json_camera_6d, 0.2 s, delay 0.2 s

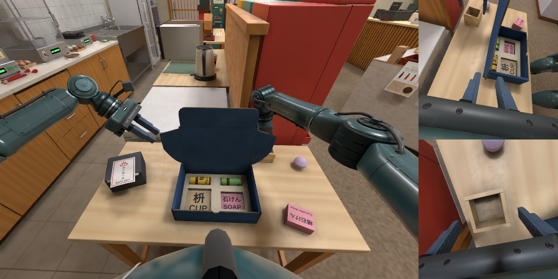R 224 11 677, 19 75 63, -11 65 -75, 110. L -176 -14 512, 72 54 44, -4 66 -75, 30. Base. Camera 538, 0 -75 -66
{"right": {"position": [0.224, 0.011, 0.677], "rotation": [0.975, -0.077, -0.209, -0.109, 0.655, -0.748], "gripper": 0.110}, "left": {"position": [-0.176, -0.014, 0.512], "rotation": [0.698, -0.520, -0.493, -0.041, 0.658, -0.752], "gripper": 0.030}, "base": [0.000, 0.000, 0.000]}

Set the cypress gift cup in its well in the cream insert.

{"right": {"position": [0.236, 0.035, 0.695], "rotation": [0.973, -0.065, -0.220, -0.124, 0.655, -0.745], "gripper": 0.110}, "left": {"position": [-0.176, -0.014, 0.512], "rotation": [0.698, -0.520, -0.493, -0.041, 0.658, -0.752], "gripper": 0.030}, "base": [0.000, 0.000, 0.000]}
